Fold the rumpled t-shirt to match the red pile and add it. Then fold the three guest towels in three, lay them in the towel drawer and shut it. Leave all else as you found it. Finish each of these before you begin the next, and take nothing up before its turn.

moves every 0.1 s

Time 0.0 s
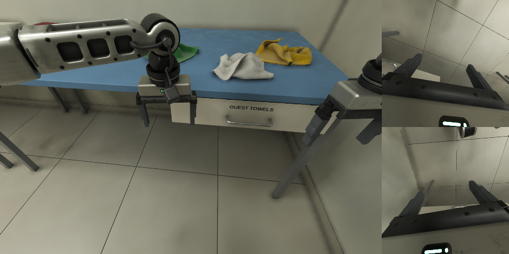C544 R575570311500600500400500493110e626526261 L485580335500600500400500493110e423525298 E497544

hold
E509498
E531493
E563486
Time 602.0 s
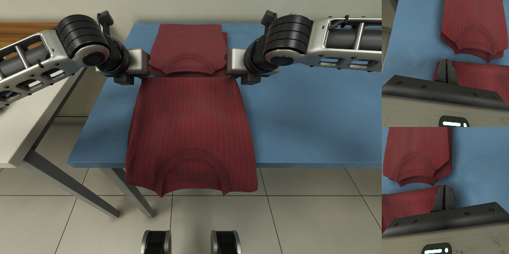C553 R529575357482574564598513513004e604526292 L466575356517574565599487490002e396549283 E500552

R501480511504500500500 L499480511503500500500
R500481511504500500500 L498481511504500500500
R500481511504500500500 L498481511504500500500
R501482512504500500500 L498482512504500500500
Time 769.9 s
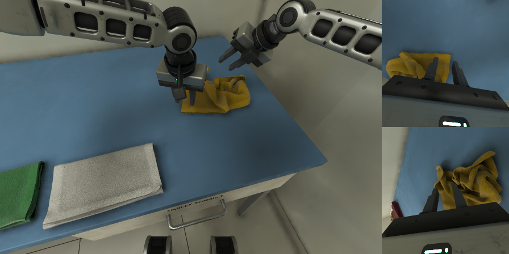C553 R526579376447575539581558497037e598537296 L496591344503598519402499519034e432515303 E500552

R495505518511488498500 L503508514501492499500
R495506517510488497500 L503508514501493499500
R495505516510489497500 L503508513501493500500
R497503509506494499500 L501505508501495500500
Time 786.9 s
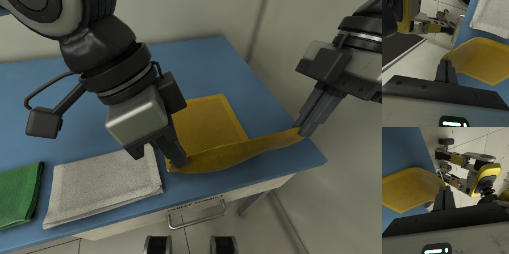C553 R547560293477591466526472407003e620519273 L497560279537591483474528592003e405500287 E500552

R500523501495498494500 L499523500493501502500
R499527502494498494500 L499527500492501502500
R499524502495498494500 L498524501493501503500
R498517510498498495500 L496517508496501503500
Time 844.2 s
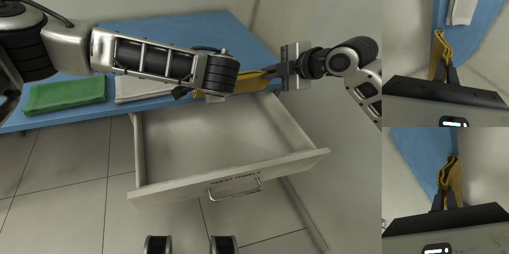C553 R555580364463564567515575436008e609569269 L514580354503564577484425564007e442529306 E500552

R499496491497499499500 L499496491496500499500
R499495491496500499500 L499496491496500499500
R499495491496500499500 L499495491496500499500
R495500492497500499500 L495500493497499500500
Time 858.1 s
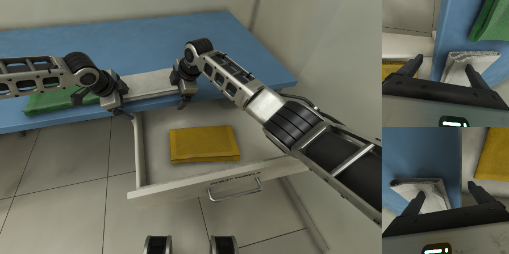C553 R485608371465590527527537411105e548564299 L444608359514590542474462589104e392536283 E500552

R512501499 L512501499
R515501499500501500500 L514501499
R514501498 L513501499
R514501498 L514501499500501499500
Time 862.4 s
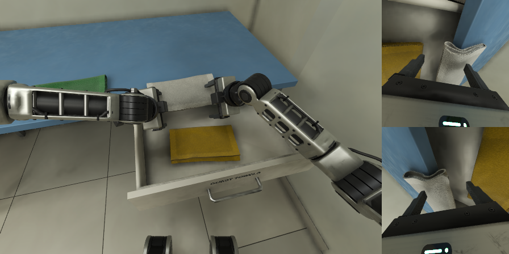C553 R515608363459570559517569430097e584583277 L474608353509570571483431571097e405544292 E500552

R499501505513500503497 L499501505514500503497
R499501505512500503500 L499501505513500503500
R499501505512500503500 L499501505512500503500
R499501505513500503500 L499501505512500503500
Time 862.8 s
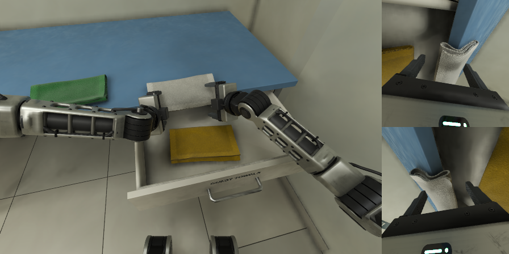C553 R515609365456557569514581443094e585587271 L474609355507557582486419557094e406550291 E500552

R498501505513500503494 L499501505513500503494
R499500504512500503500 L499499505513500503500
R499498504513500503497 L499498504513500503497
R499497504513501503500 L499497503513500503500e506508500
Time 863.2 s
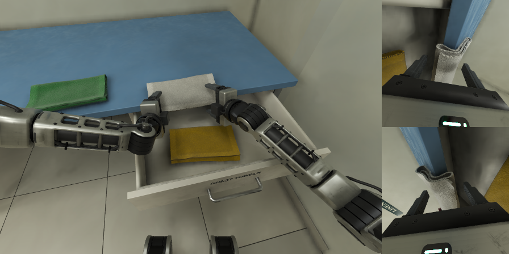C553 R514608367453538580510592462085e584591266 L473609357504538592491408538085e408555290 E500552

R500497504513501503496 L499497503513500502497
R499496503514500503500 L499496503513500502500
R500497503512500503500 L499497503512500503500
R500498501507500502500 L500498502508500502500
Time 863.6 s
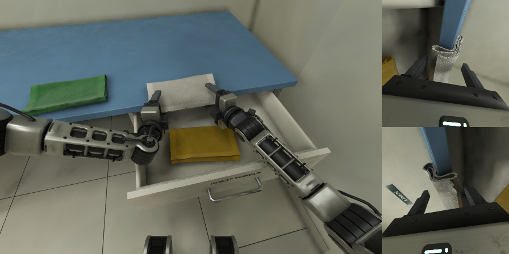C553 R514607369452519586505598481081e579595261 L473607358503519598495402519082e411559290 E500552

hold
hold
hold
R500498500500500500493 L500498500500500500492
R500496499500500500487 L500495499500500500486
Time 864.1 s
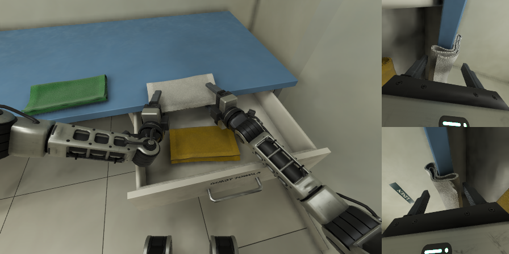C553 R514606369452517586504598483075e579595260 L473607358503517599496401517082e411560290 E500552

R501495496 L500495496
R502496493500500500496 L501496493500500500496
R502497494 L502497493
R501497495500500500495 L502497494500500500496
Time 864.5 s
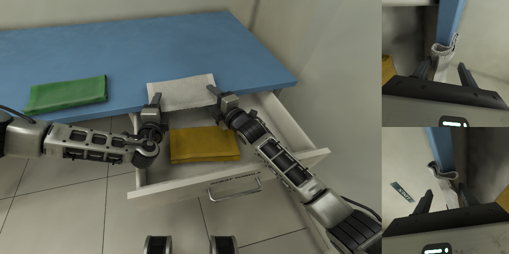C553 R515605366452517586504598483064e580596258 L473605356503517599496402517064e410560290 E500552

R501497495 L501497495
R501497495500500500495 L500497495500500500495
R501497495 L501497496
R501497495500500500496 L501497496500500500495
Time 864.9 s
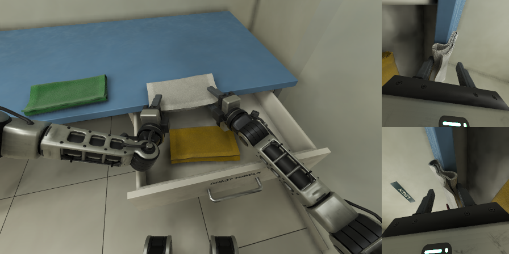C553 R515603364452517586504598483055e581596256 L474603354503517599496402517055e410559289 E500552

R501498496 L501497496e501497502
R501497496500500500496 L501497496500500500497
R501496497 L501497497
R500496498 L500497498500500500497
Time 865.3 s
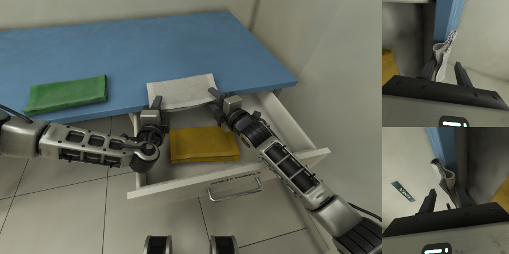C553 R516602363452517586504598483047e582596255 L474602352503517599496402517047e410558290 E500552

R500496499 L500496499
R500497499501500500496 L500496499
R500498501 L500498501
R499500503500500500500 L500500503500500500497
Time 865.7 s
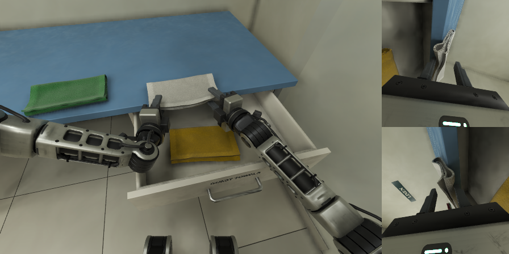C553 R516601362452517586504599483043e582596255 L474601352503517599496402517044e409558290 E500552

R499500505 L499501504
R499501505 L499501504
R499501504 L499501505
R499501503500500500497 L500500504
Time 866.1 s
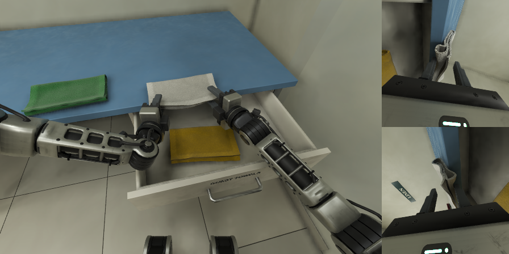C553 R515601364452517586504598483043e582596257 L474601354503517599496402517041e409558290 E500552

R499500502 L500500502
hold
hold
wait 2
R500501498500500500497 L500501498500500500495
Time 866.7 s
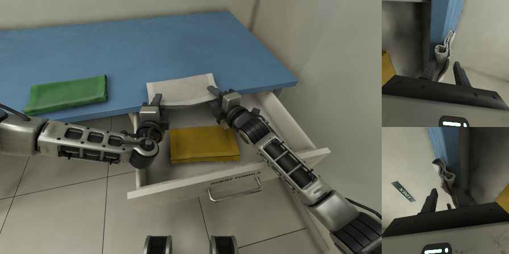C553 R515601365452517586504598483040e581596257 L474601354503517599496402517041e409558290 E500552

R501501497 L500501497500500500492
R501501496500500500497 L501501496
R501501496500500500493 L501501496500500500496
R501502496 L501501496
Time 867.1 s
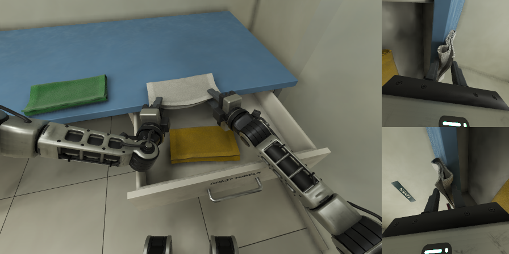C553 R515601363452517586504598483030e582596256 L474602353503517599496402517030e409558290 E500552

R501501497 L501501496
R501500498
hold
hold
hold
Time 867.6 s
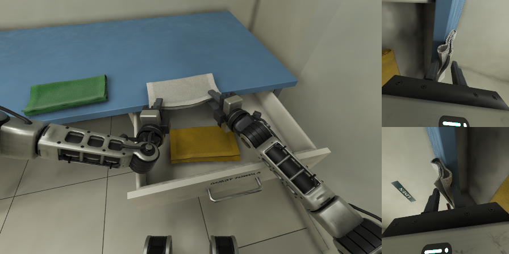C553 R516602362452517586504598483030e582596255 L474602352503517599496402517030e409559289 E500552

R500502500500500500490 L500501500500500500490
R500503500500500500480 L500503500500500500480
R500503500 L500504500
R500503500500500500494 L500503500500500500495
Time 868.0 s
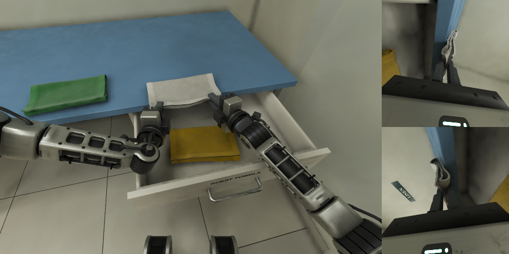C553 R516603362452517586504598483012e582596255 L474603352503517599496402517010e410559289 E500552

R500504499500500500494 L500503499500500500495
R500503499500500500495 L499503499
R500502500500500500495 L499502500
hold
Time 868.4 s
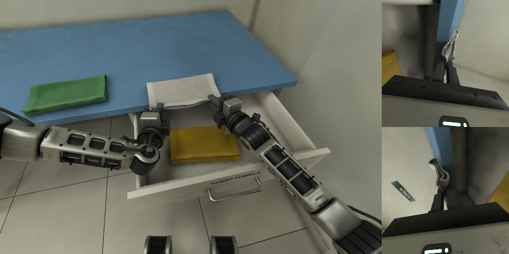C553 R516604362452517586504598483009e581597254 L474604352503517599496402517008e410560289 E500552

hold
hold
hold
R500494499495500499500 L500494499496499499500
R501488498491501498500e508494509 L501488498491499499500
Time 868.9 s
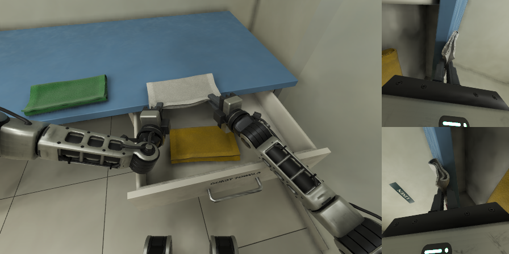C553 R516603362452519586504598480009e583596255 L474603351503519598495402519008e409559289 E500552

R501485497490501497500e507493511 L501486498490499498500
R500486497490500497500e507492513 L501486497490499498500
R500486497489500497500 L500486497489499498500
R501487497489501497500 L501486497489500498500e495483503
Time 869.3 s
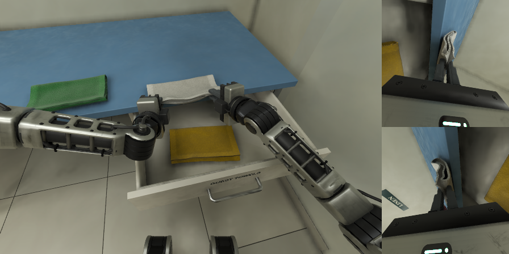C553 R516596360455537581509592463009e585593261 L475596350502537593491407537008e406553290 E500552

R502486496491501497500 L502486496490500498500e496482504
R502486495491501498500 L503486495491499499500
R502486495491501498500 L503487494491499499500
R503486495491501497500 L503486494491499498500
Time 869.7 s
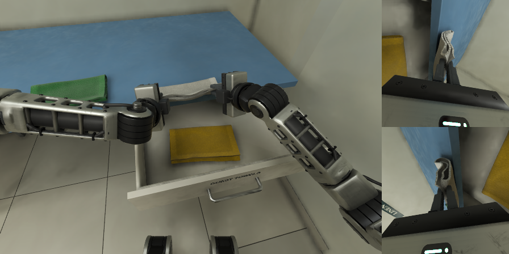C553 R517590358458549576512586451009e586589267 L476590348503549587488414549007e405546291 E500552

R503486494491501497500 L502486495491499499500
R503486494492500497500 L502486495491499499500
R503486495492500497500 L503486494491499498500
R503486494491501498500 L503487494491499499500
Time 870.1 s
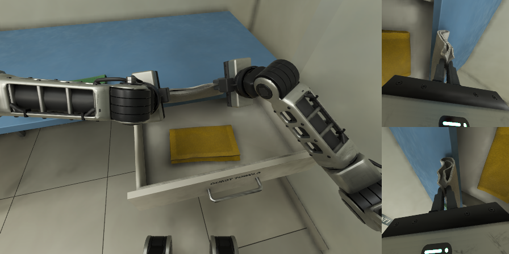C553 R518583355461561569515578440007e587585273 L477584345503561579485422560007e404541292 E500552

R504491492492502498500 L505491493492500499500
R507496490494503498500 L507495492493501499500
R509497489495503498500 L508497492494501500500
R508498490495503498500 L507499493495501500500
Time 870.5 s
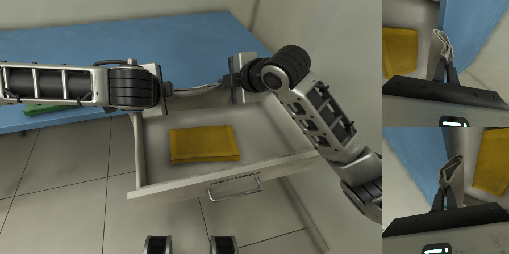C553 R521581352465567566515573433007e587583276 L480581342504568574485428567007e406538294 E500552

R507506496496503498500 L506506499496501500500
R506514501497503499500 L505513504
R506518503498503499500 L506517505498501501500
R505517503499502498500 L506517505498501501500
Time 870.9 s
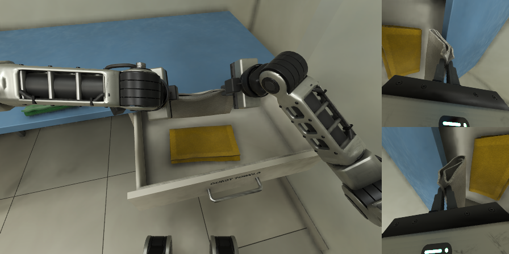C553 R524587351470571564513569429007e588583275 L483587343505571570487431571007e408540295 E500552

R505516503499502498500 L505517505498500501500
R506517503498503499500 L505517505498500501500
R505517504498503499500 L504516506e505505502
R503516505499502499500 L503516507499501500500e505502502
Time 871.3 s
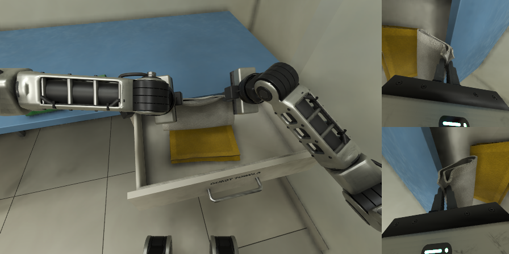C553 R526594353474573564512568427007e588585273 L485594346504572569488432572007e412543296 E500552

R503515505499502500500 L503516508499502500500e504504501
R503516505499502500500 L502516508
R503516506499502499500 L502516507499501501500
R502515505500502499500 L502514507499501501500
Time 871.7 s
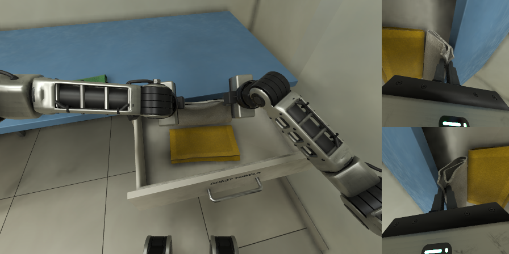C553 R528601356477574564511567426007e587586272 L486602349505573568490433573007e414546297 E500552

R502509503 L502509504
hold
hold
hold
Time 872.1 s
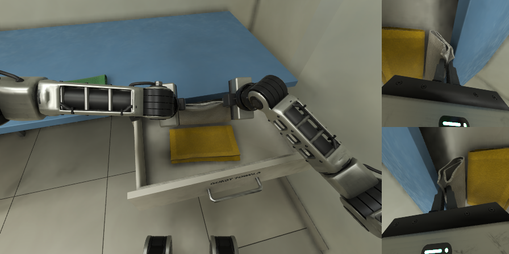C553 R528603356477573564510567427007e587586271 L486603350505573568490433573007e415547297 E500552

hold
hold
L499499500
R500499500
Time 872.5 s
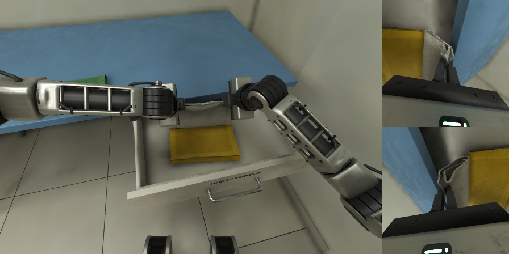C553 R528603356477573564510567427007e587586271 L486603350505573568490433573007e414547297 E500552

hold
hold
hold
hold
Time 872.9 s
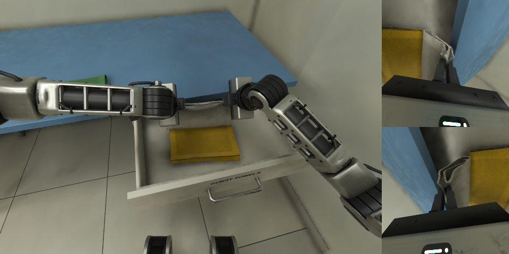C553 R528603356477573564510567427007e587586271 L486603350505573568490433573007e414547297 E500552

hold
hold
hold
hold
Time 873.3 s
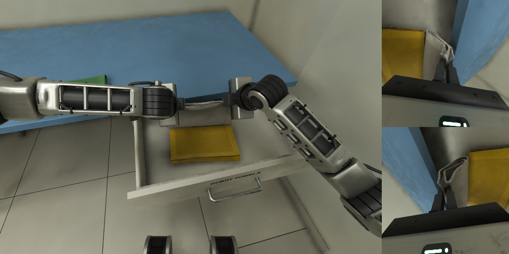C553 R528603356477573564510567427007e587586271 L486603350505573568490433573007e414547297 E500552

hold
hold
hold
hold
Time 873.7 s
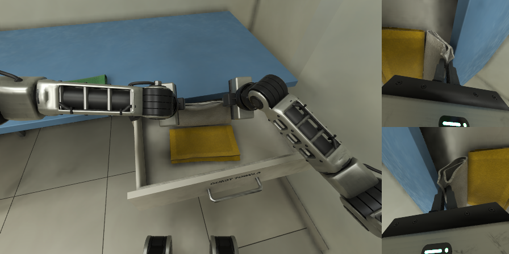C553 R528603356477573564510567427007e587586271 L486603350505573568490433573007e414547297 E500552

hold
hold
hold
hold
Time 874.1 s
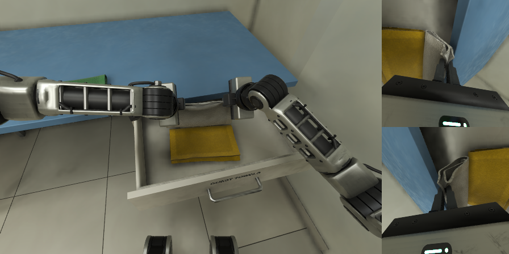C553 R528603356477573564510567427007e587586271 L486603350505573568490433573007e414547297 E500552

hold
hold
R500506500499500500500 L500506499499500500500
R501512500498500500500 L501512498
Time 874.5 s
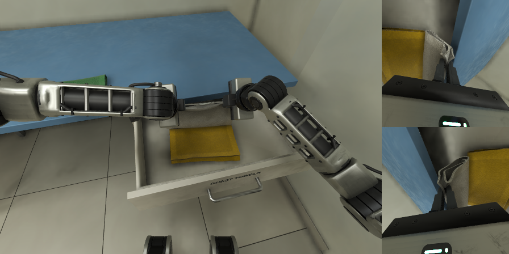C553 R528604356477574563511566426007e587586271 L486605350505574567490433574007e414547297 E500552

R500515499498499500500 L501514498499499500500
R500514498 L501513498498499500500
R502512495497499500500 L501512494497499500500
R503510491496500499500 L503510490496500499500
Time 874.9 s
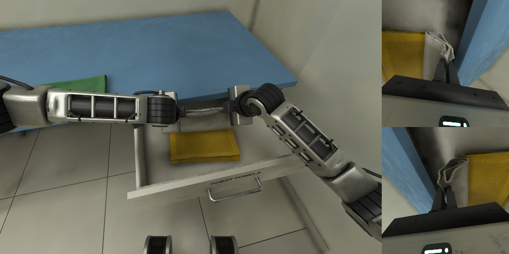C553 R529610355477576560512564424007e588587269 L486610348504576565488436576007e416551296 E500552

R503509488495500499500 L503510488495500499500
R503510488495500499500 L503510488495500500500
R503511489495500499500 L504510488495500500500
R503511489495500500500 L503511489495500499500
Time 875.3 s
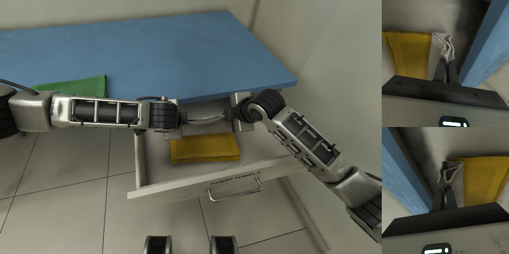C553 R530615349478580555513558420007e589588267 L488615343505580559488442580007e417553296 E500552

R503511488494500500500 L503511489495500499500
R504511488494500499500e500503494 L503511488494500499500
R503512488495500499500 L503511488494500499500
R502511488495500499500 L503512489495500500500
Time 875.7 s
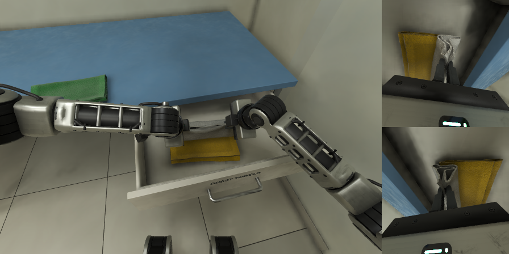C553 R532620344478585549513552415007e590589265 L489620338506585553487448585007e417555295 E500552

R503511488494500499500 L503512488495500500500
R504511489494500499500 L503511488494500499500e502502500
R504511490494500499500 L503510489494500499500e502500501
R503510490493500499500 L503510491494500499500
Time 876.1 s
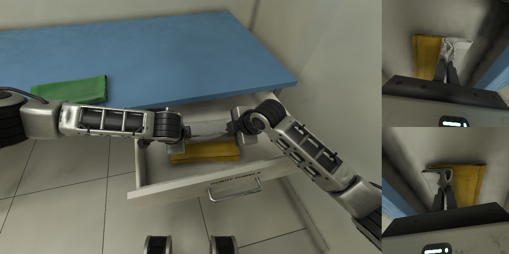C553 R533625339480589541514544411007e590589263 L491625333507589546487456589007e418556295 E500552

R503510490493500499500 L503510491493500499500
R503510491493500499500 L502509491493500499500
R503510490493500499500 L502509490493500499500
R502509490493500499500 L503510490493500499500
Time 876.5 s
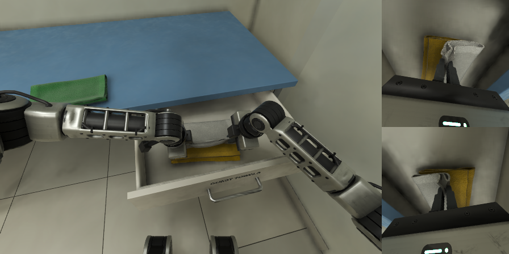C553 R534629335481593532514535407008e591589263 L492629328509593536486465593007e419558295 E500552

R503509490493500499500 L503510490493500499500
R503508492493500499500 L503508491493500499500
R502506495 L502505495
hold
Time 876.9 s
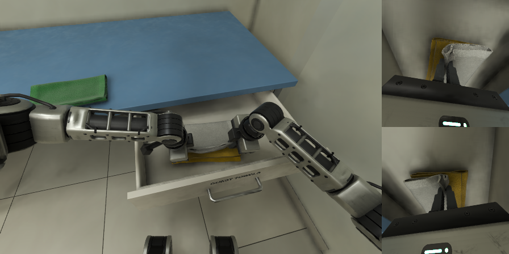C553 R535632332482595525515527405008e590589263 L493632326510595529485472595007e420559295 E500552

hold
hold
R500501497495500500500 L500502497495500500500
R501503495492500499510 L500503495492500499504
R501502496494500499504 L501501496494500499500
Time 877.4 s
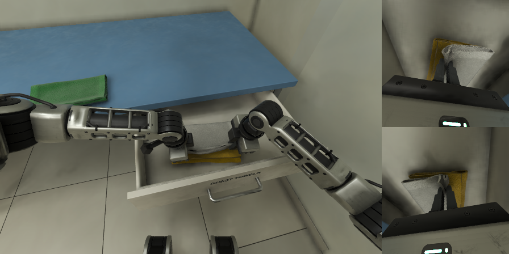C553 R536632331483597519515522404013e590589265 L493633325511597524485478596010e420559295 E500552

R501500497496500499509 L500500497496500500513
R501498497496500500500 L501499497497500500500
R500498497497500500512 L501499497497500499511
R500499498497500499500 L501498498497500499500
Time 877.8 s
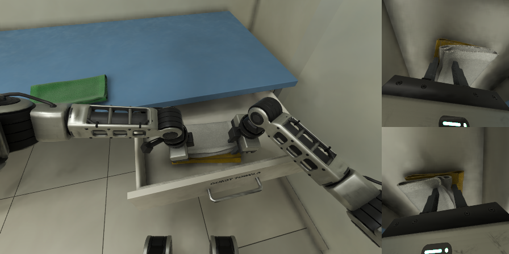C553 R536632330484598514515516403034e589588266 L494632323511598519485483597034e420559295 E500552

R500499498497500499500 L500499498496500500500
R501498496496500500500 L501498496496500500500
R502497494495500500500 L502497494495500499500
R502497494494500499500 L502497494494500499500
